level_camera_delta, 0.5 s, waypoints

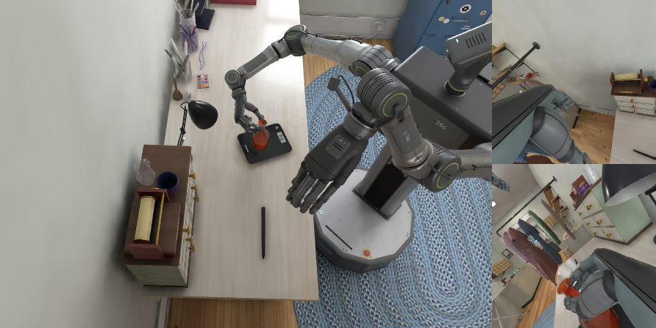R 109 1376 966, 81 26 -53, -55 0 -84, 18, tips 18 37 148, 28 72 150, 7 73 149, -12 51 67, -26 50 61. L 177 771 398, 0 100 0, 72 0 69, 114, tips 18 13 147, 25 -124 148, 5 -124 149, -15 -125 145, -33 -123 122. Camera 1549, 3 87 49, 100 -3 0

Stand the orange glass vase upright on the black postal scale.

R500513500500500500485t504520494i498487495m500492496r500500500l500500500 L500500500500500500500
